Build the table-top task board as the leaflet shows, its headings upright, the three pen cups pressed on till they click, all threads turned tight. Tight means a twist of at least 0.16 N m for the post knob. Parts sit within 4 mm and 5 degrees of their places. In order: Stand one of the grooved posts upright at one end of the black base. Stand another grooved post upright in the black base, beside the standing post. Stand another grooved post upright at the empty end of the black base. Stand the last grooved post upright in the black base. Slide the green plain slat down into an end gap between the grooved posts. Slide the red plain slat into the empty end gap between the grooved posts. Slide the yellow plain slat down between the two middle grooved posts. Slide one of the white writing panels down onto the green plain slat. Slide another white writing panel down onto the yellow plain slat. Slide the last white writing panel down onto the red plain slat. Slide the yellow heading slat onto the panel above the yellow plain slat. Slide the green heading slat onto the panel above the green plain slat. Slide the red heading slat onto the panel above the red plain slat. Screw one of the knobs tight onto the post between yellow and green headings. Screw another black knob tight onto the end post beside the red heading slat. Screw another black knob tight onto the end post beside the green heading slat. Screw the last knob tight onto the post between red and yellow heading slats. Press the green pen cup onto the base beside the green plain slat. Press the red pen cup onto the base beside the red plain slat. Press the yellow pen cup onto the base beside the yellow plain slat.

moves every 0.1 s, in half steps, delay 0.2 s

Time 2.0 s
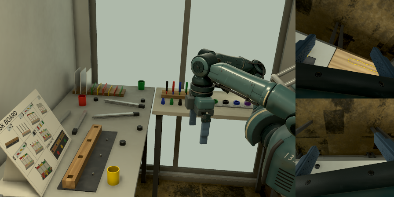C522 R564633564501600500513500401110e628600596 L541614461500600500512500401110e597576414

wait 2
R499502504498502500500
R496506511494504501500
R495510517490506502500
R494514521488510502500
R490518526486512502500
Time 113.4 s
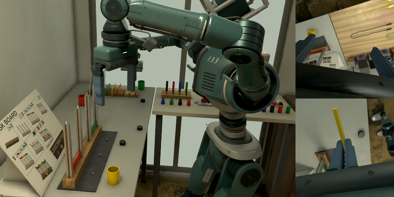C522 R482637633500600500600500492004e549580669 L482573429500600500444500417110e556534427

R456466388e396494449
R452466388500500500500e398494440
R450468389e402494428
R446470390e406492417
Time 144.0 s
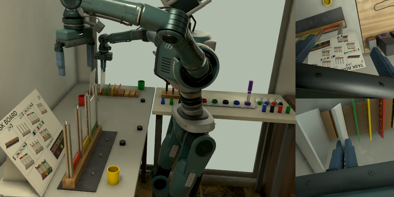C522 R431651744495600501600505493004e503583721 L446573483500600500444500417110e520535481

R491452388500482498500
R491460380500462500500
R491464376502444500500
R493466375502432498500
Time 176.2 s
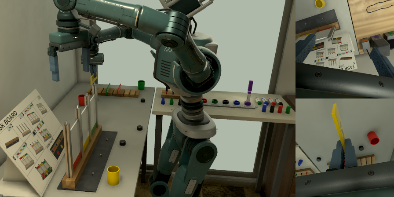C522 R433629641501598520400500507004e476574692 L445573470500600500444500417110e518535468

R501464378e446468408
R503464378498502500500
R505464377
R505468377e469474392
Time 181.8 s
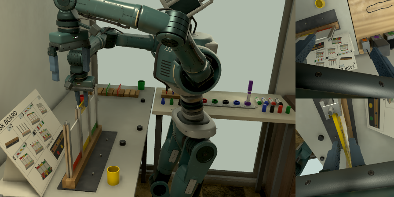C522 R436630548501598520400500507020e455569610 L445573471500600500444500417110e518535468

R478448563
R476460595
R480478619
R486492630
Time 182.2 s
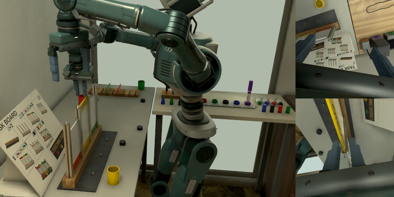C522 R434619555501598520400499507020e454564616 L445573470500600500444500417110e518535468

R490500632
R494508631e515498621
R498512632e525502620
R500516630e532512614
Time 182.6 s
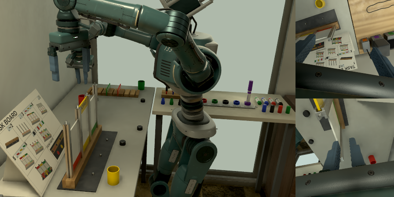C522 R431617582501598519400499507020e453562644 L445573471500600500444500417110e518535468

R500520630e541516611
R502522630
R504524627
R506526627
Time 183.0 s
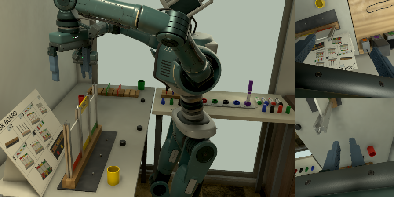C522 R431620612501598519400500507020e461563670 L445573471500600500444500417110e518535468

R506528629
R506530627
R508532627
R507532625
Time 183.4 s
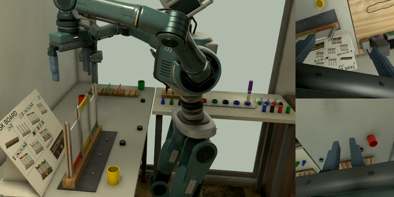C522 R432626640501598519400500507020e475570691 L445573471500600500444500417110e518535468

R505534625
R505538625
R507540625
R507542625
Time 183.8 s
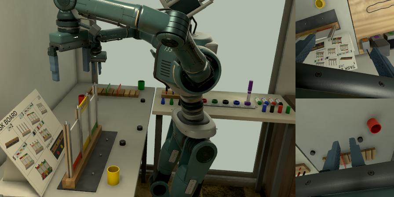C522 R434633668502598519400500507020e493577704 L445573471500600500444500417110e518535468

R507544623500498500503
R507546621
R504548619
R504554617
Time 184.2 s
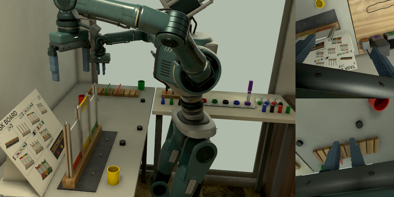C522 R436642696502598519400501507022e506581709 L445573471500600500444500417110e518535468

R504560615
R504568607
R502574591
R498570557
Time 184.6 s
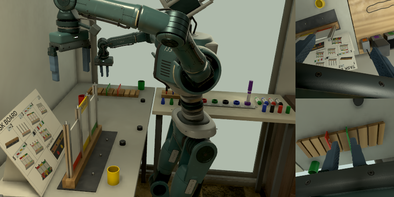C522 R437654722502598519400501506023e510583710 L445573471500600500444500417110e518535468

R498558525e468504491
R497532505e481500495
R498510498e492500499
Re498500502
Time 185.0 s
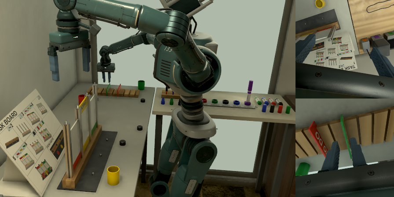C522 R438669736502598519400501506023e504584708 L445573471500600500444500417110e518535468

hold
hold
R500512524
R502526548500502500497
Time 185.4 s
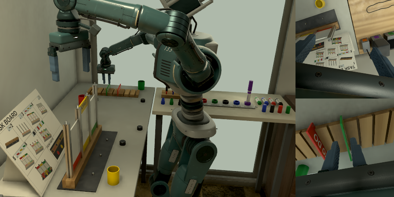C522 R438671736502598519400501506023e503584708 L445573470500600500444500417110e518535468

R502536548
R500540535502500500496
R501542516
R501540504
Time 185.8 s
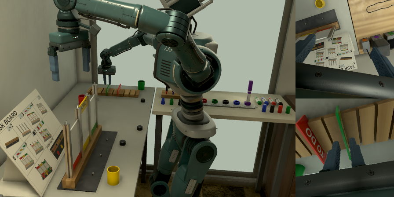C522 R439676744502598519400501507020e498586706 L445573471500600500444500417110e518535468

R500524500
hold
R500500500
R500500500498500500484
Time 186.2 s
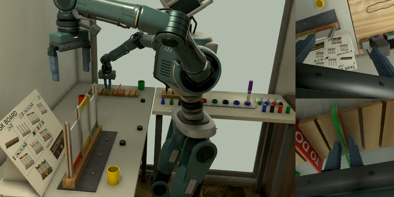C522 R439683746502598520400501507016e493589703 L445573471500600500444500417110e518535468

hold
R500500500500500500500
hold
hold
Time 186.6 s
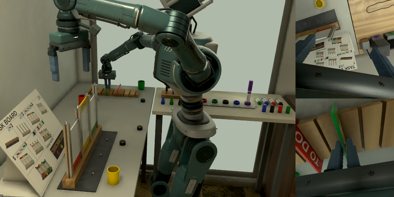C522 R439684746502598519400501507005e493590703 L445573471500600500444500417110e518535468

hold
R498476500
R497450494
R495430470
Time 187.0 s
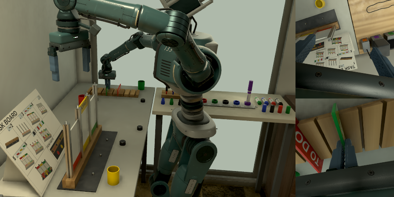C522 R439683746503598519400501507004e493589703 L445573471500600500444500417110e518535468

R494420444
R492424418
R491432400
R490438392
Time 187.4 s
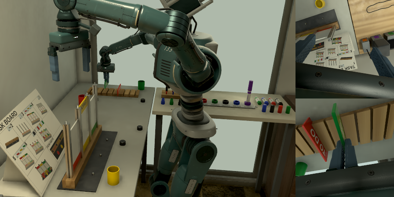C522 R437667737502598520400500507004e502584708 L445573471500600500444500417110e518535468

R489442388
R490446386
R492448386
R494448385
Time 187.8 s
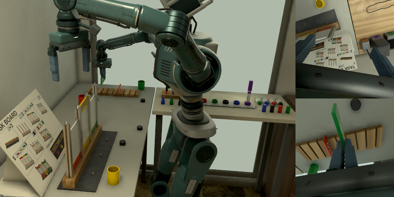C522 R434653713501598520400500507004e507582709 L445573471500600500444500417110e518535468

R496448385
R498448385e459482485 Le500502500
R498450385e452478480
R499448387e447476475
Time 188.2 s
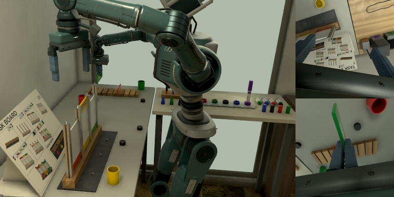C522 R433642688502598520400500507004e502581708 L445573471500600500444500417110e518535468

R501452386e442472467
R500452384
R502454384
R504454382
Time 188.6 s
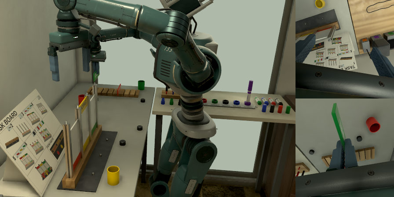C522 R433630663502598520400500507004e490575702 L445573471500600500444500417110e518535468

R506456383
R508458383e439460431
R508460383
R510462381
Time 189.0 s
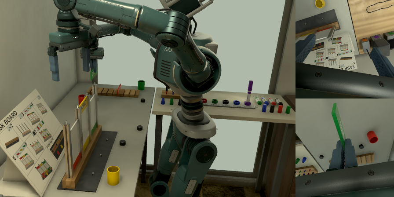C522 R434620636502598520400500507004e476569691 L445573471500600500444500417110e518535468

R512466380
R513470378
R514476380
R514488384e470480400
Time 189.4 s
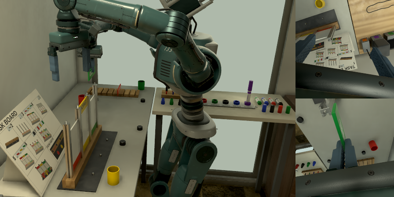C522 R436612610502598520400500507004e463561672 L445573471500600500444500417110e518535468

R514502394e480484408
R512518427e487498435
R506528464e491512469
R502522489
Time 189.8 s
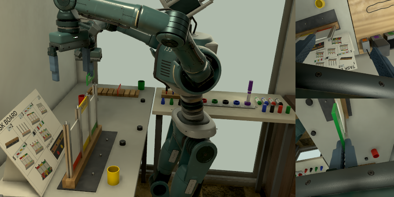C522 R439611585502598520400500507004e456556650 L445573470500600500444500417110e518535468

hold
hold
hold
R498500500
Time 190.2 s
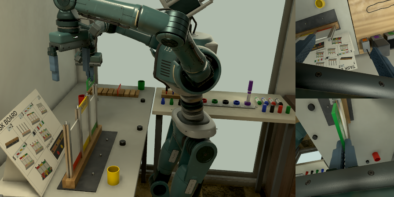C522 R439614583502598519400500507004e455558646 L445573471500600500444500417110e518535468

R498504500
R500510500
R502512500
R500512500500502502500
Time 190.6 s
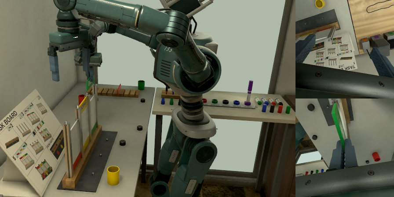C522 R439615583502598519400500507004e455558646 L445573471500600500444500417110e518535468

R500512500
R500510500500500500500
R500510500
R500512500
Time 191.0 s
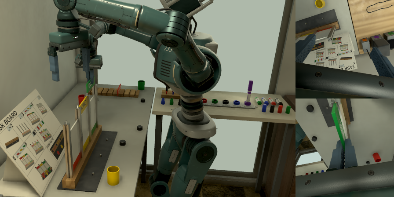C522 R439618583501598520400499508004e454559646 L445573471500600500444500417110e518535468

R500512500
R500510500
R500510500
R500510500
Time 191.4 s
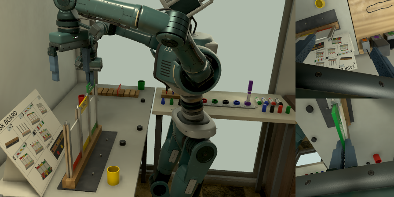C522 R439620583501598520400500508004e454561646 L445573471500600500444500417110e518535468

R500512500
R500512500
R500510500
R500510500
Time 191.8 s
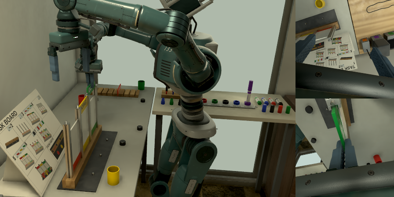C522 R439623583501598520400500508004e454562646 L445573471500600500444500417110e518535468

R500512500
R500512500
R500510500
R500510500
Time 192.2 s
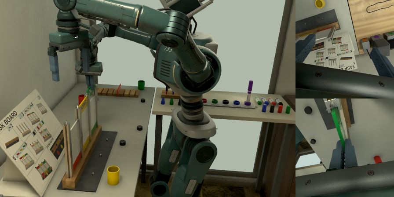C522 R439625583501598520400500508004e453563646 L445573471500600500444500417110e518535468

R500512500
R500512500
R500510500
R500510500
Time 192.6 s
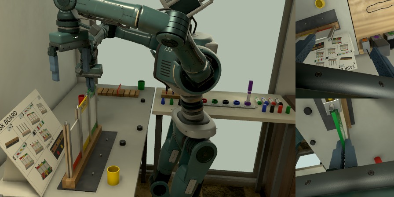C522 R439628583501598520400500508004e453564646 L445573471500600500444500417110e518535468

R500510500
R500510500
hold
hold
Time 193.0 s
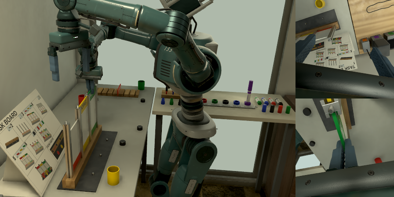C522 R439630583501598520400500508004e453566646 L445573471500600500444500417110e518535468

R500500500500500500516
hold
hold
hold
